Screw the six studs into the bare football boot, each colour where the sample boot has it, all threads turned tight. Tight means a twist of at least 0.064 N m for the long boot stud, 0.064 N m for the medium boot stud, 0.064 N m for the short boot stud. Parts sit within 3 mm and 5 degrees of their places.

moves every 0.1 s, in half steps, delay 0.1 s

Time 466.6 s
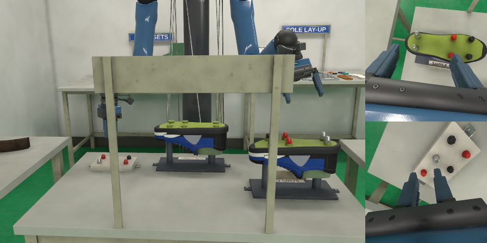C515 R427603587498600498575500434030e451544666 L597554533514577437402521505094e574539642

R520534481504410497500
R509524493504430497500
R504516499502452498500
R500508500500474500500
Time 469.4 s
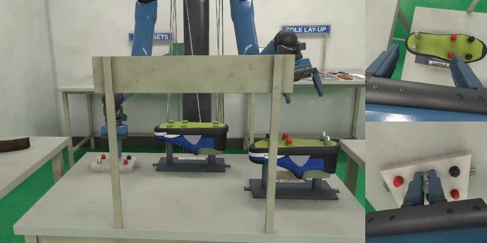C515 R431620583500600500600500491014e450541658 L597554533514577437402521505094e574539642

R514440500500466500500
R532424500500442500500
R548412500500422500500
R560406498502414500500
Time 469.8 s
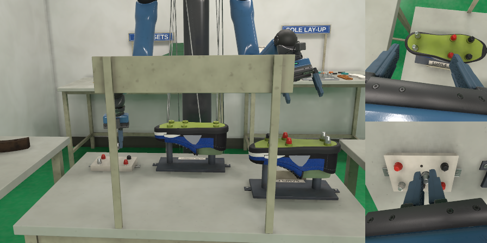C515 R435608583500600500598500518014e452542661 L597554533514577437402521505094e574539642

R570406497502410500500
R580410495502406500500
R588420496502404500500
R598436495502400500500
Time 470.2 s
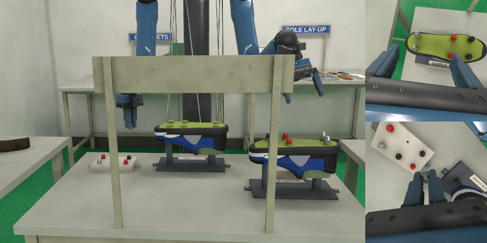C515 R450587582499600500565501576014e456542661 L597554533514577437402521505094e574539642

R608454495500398498500
R616472494500398498500
R618488494502398500500
R618496494502398500500
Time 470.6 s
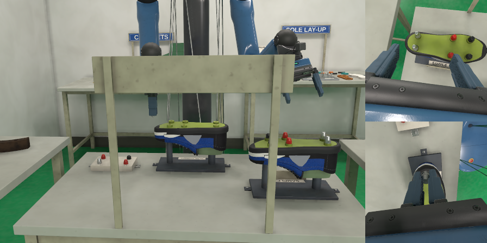C515 R473577581500600500494500600014e463541657 L597554533514577437402521505094e574539642

R618498494500400498500
R618498494500400498500
R619498496500402498500
R616496494500404498500
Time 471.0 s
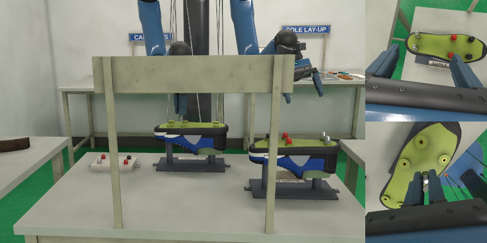C515 R499576580499600501426499567014e473537652 L597554533514577437402521505094e574539642

R608498495500406498500
R590498496500410498500
R570498497500416498500
R546498498500434498500
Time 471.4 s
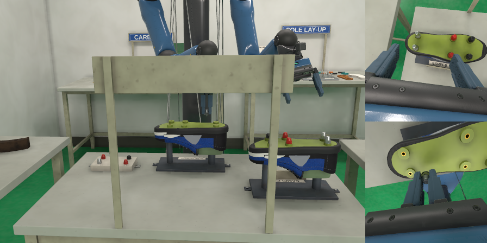C515 R523576579500600500400500502014e484531647 L597554533514577437402521505094e574539642

R526498499500454498500
R510500501500476500500
hold
R500498500
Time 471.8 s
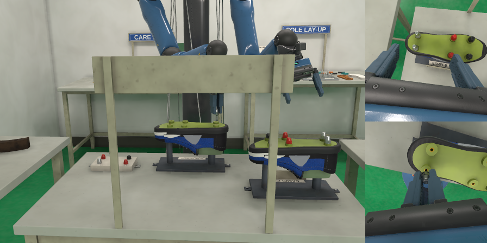C515 R530576578500600500406500465014e488529645 L597554533514577437402521505094e574539642

hold
hold
hold
R499516504
R497532508
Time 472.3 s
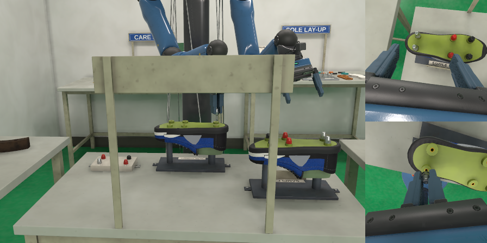C515 R530576578500600500406500465014e488529645 L597554533514577437402521505094e574539642

R499530506
R500518502
R500512502
R500508502498508500500
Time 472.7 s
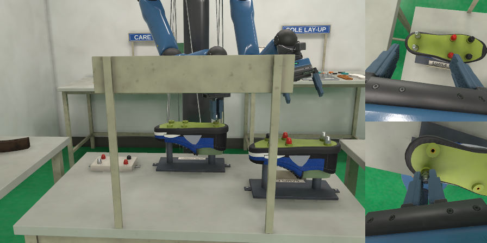C515 R530582579500600500406500465014e487530646 L597554533514577437402521505094e574539642

R500504500498546500500
R502500500500586498500
R502500500500606498500
R502500500500610500500
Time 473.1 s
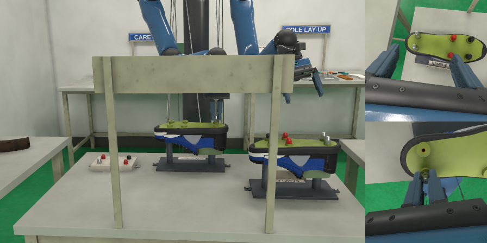C515 R530582580500600500400500509014e487530647 L597554533514577437402521505094e574539642

R502500500500610500500
R502500500500610500500
R500500500500610500500
R500500500500610498500
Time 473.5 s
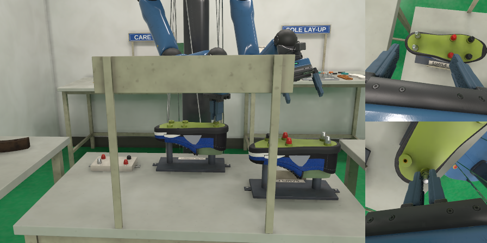C515 R530582579500600500440500580014e487530646 L597554533514577437402521505094e574539642

R500500500500610500500
R500500500500610500500
R500500500500610500500
R500500500500610500500
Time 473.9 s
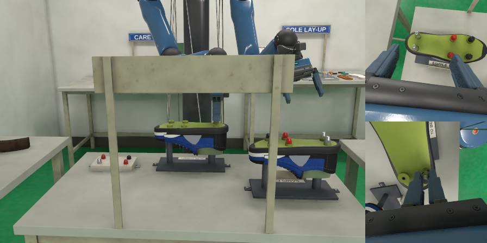C515 R530582579500600500519500598014e487530646 L597554533514577437402521505094e574539642

R500500500500610500500
R500500500500610500500
R500500500500612500500
R500500502500610500500
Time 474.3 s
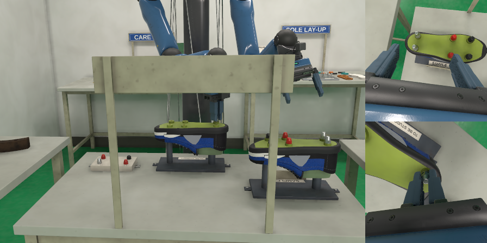C515 R530583579500600500586500552014e487530646 L597554533514577437402521505094e574539642

R498500502500610500500
R500500502500610500500
R500500502500610500500
R500500502500610500500
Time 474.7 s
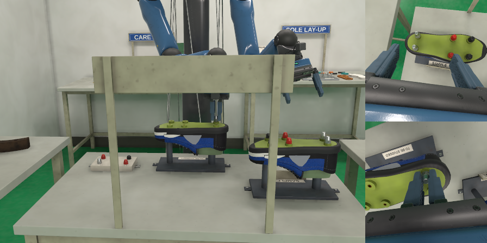C515 R530583579500600500596500471014e487530646 L597554533514577437402521505094e574539642

R500500502500610500500
R500500502500610500500
R500500502500610500500
R500500502500610500500
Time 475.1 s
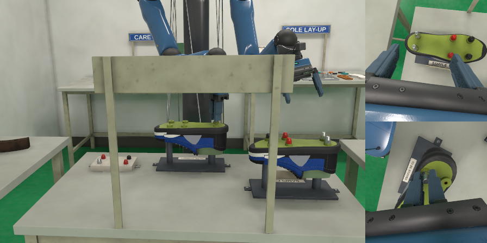C515 R530583579500600500543500410014e487530646 L597554533514577437402521505094e574539642

R500500502500612500500
R500500502500610500500
R502500502500610500500
R502500502500602500500
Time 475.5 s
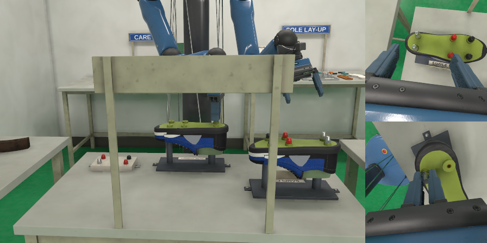C515 R530583579500600500461500408014e487530646 L597554533514577437402521505094e574539642

R502498502500564500500
R502498502500524500500
hold
hold
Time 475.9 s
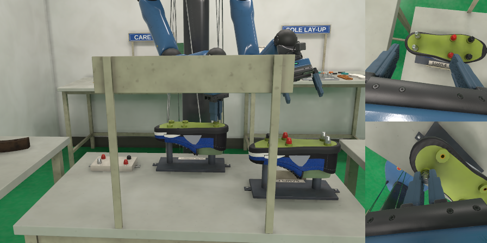C515 R530583579500600500428500430014e487530647 L597554533514577437402521505094e574539642

R500498500500498500511
hold
hold
hold
hold
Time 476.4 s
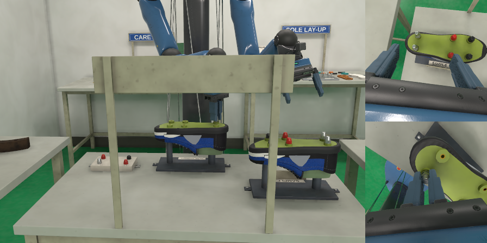C515 R530583579500600500429500430016e487530647 L597554533514577437402521505094e574539642

R500500502
R500500502500492500500
R500500500500456500500
R500500500500416500500
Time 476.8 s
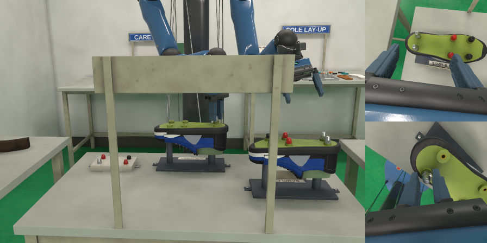C515 R530583580500600500431500428025e487530647 L597554533514577437402521505094e574539642

R500500500500398500500
R500500500500394500500
R500498500500394500500
R500498500500394500500
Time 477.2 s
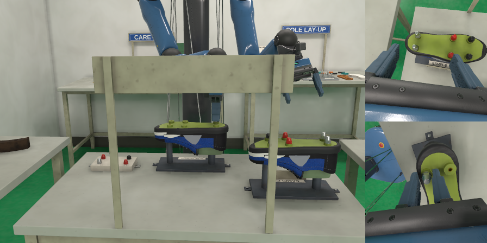C515 R530583579500600500494500400025e487530647 L597554533514577437402521505094e574539642

R500498500500394500500
R500500500500394500500
R500500500500394500500
R500500500500394500500
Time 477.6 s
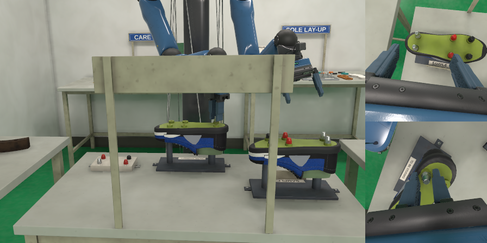C515 R530582579500600500568500427025e487530647 L597554533514577437402521505094e574539642

R500500500500394500500
R500500502500394500500
R500498502500394500500
R500498500500394500500
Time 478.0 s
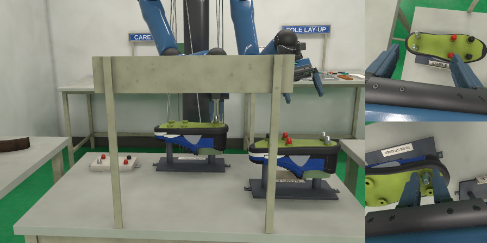C515 R530583579500600500600500498025e487530647 L597554533514577437402521505094e574539642

R500500500500394500500
R500500500500394500500
R500500500500394500500
R500500500500394500500
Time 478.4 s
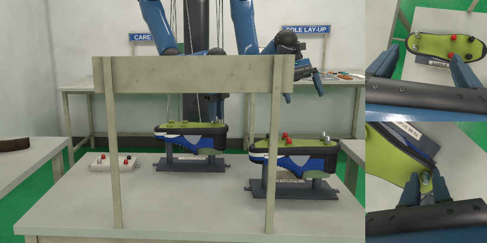C515 R530583579500600500570500571025e487530647 L597554533514577437402521505094e574539642

R500498500500394500500
R500498500500394500500
R500500500500394500500
R500500502500394500500
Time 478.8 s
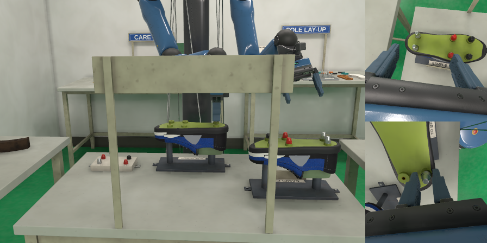C515 R530582579500600500497500600025e487530646 L597554533514577437402521505094e574539642

R500498502498394500500
R500500500498394500500
R498500500500396500500
R498498500500402500500
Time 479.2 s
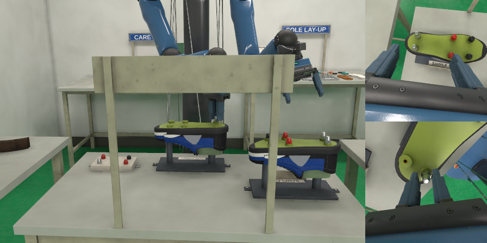C515 R530583579500600500426500567025e487530647 L597554533514577437402521505094e574539642

R500498500500438500500
hold
hold
R500500502500500500500
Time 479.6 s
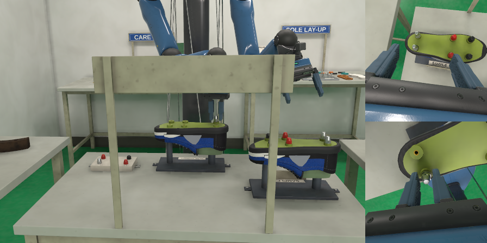C515 R530582579500600500404500526025e487530646 L597554533514577437402521505094e574539642

hold
R500500500500500500484
hold
hold
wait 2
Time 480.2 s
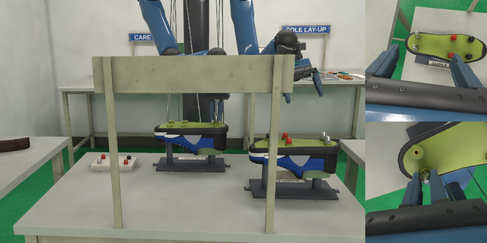C515 R530583579500600500404500526015e487530646 L597554533514577437402521505094e574539642

hold
R500500500500508500500
R500500500500544500494
R500500500500584500500
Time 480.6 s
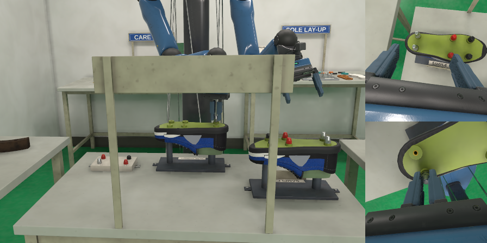C515 R530583579500600500406500533014e487530646 L597554533514577437402521505094e574539642

R500500500500602500500
R500500500500606500500
R500500502500606500500
R500500502500606500500
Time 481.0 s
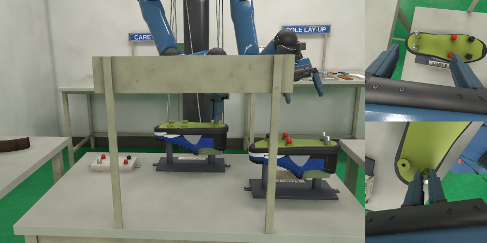C515 R530583579500600500455500589014e487530646 L597554533514577437402521505094e574539642

R500500502500606500500
R500500502500606500500
R500500502500606500500
R500500502500606500500
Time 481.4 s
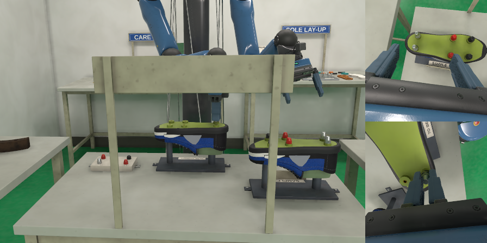C515 R530583579500600500533500594014e487530647 L597554533514577437402521505094e574539642

R500500502500606500500
R500500502500606500500
R500500502500606500500
R500500502500606500500
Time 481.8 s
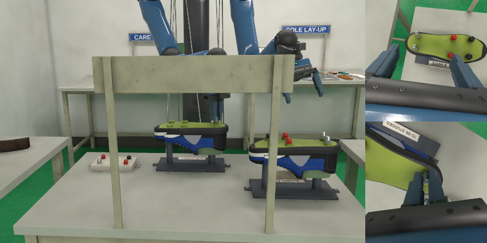C515 R530583579500600500591500542014e487530647 L597554533514577437402521505094e574539642

R500500502500606500500
R500500502500606500500
R500500502500606500500
R500500502500606498500
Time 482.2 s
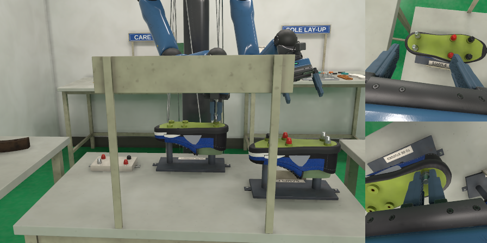C515 R530583579500600500593500463014e487530646 L597554533514577437402521505094e574539642

R500500502500606500500
R500500502500606500500
R500500502500606500500
R500500502500606500500
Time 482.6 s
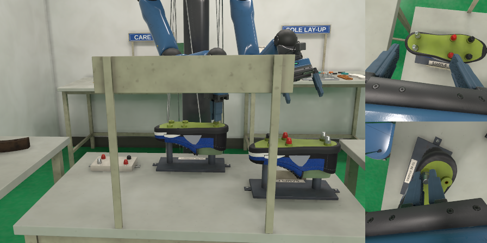C515 R530583579500600500538500407014e487530646 L597554533514577437402521505094e574539642

R502500502500606500500
R502500502500606500500
R500500502498606500500
R500500502498598500500
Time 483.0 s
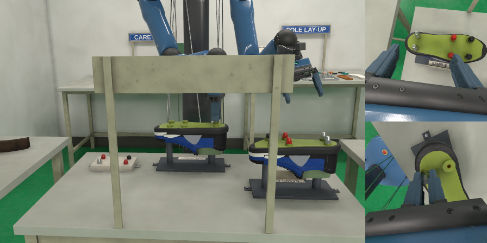C515 R530583579500600500460500409014e487530646 L597554533514577437402521505094e574539642

R500500502500562500500
hold
hold
hold
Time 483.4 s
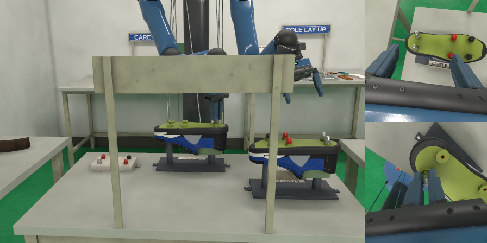C515 R530583579500600500429500430014e487530647 L597554533514577437402521505094e574539642

R502500502500500500511
hold
hold
R500500500
R500500500500476500500
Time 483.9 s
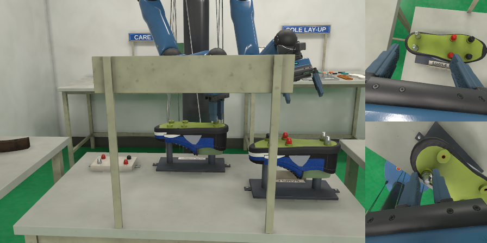C515 R530583580500600500429500430025e487530647 L597554533514577437402521505094e574539642

R500498498500432500500
R500498500500404500500
R498500500500396500500
R498500500500394500500
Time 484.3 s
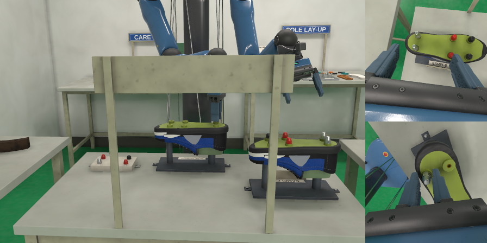C515 R530583579500600500474500403025e487530647 L597554533514577437402521505094e574539642

R500498500500394500500
R500500500500394500500
R500500500500394500500
R500500500502394500500
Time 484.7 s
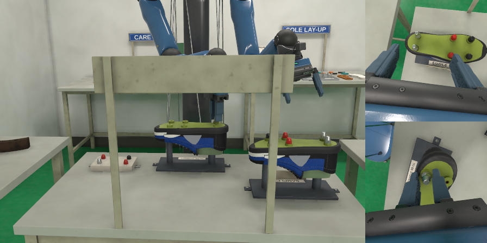C515 R530583579500600500552500415025e487530647 L597554533514577437402521505094e574539642

R500500500500394500500
R500500500500394500500
R500498502500394502500
R500498502500394500500
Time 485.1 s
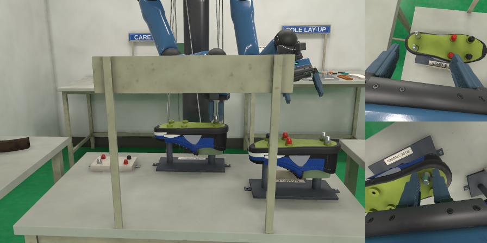C515 R530583579500600500598500478025e487530647 L597554533514577437402521505094e574539642

R500500500500394500500
R500500500500394500500
R500498500500394500500
R500500500500394500500
